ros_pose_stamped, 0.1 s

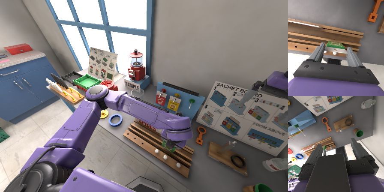R 451 -300 345, 0 0 -100, -46 -89 0, 94. L 351 -45 117, 20 -6 -98, -25 -97 0, 69. Base. Camera 129 25 608, 69 22 -69, 30 -95 0
right_pose: {position: {x: 0.4513, y: -0.2997, z: 0.3452}, orientation: {x: 0.972, y: -0.235, z: -0.002, w: 0.002}}
right_gripper: {position: 0.0940}
left_pose: {position: {x: 0.3507, y: -0.0451, z: 0.1172}, orientation: {x: 0.987, y: -0.126, z: 0.101, w: 0.015}}
left_gripper: {position: 0.0693}
base: {forward: 0.0000, left: 0.0000, turn_left: 0.000}

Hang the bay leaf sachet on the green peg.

right_pose: {position: {x: 0.4511, y: -0.2997, z: 0.3454}, orientation: {x: 0.972, y: -0.235, z: -0.001, w: 0.002}}
left_pose: {position: {x: 0.3565, y: -0.0465, z: 0.1571}, orientation: {x: 0.987, y: -0.126, z: 0.101, w: 0.015}}
left_gripper: {position: 0.0663}
base: {forward: 0.0002, left: 0.0000, turn_left: 0.000}
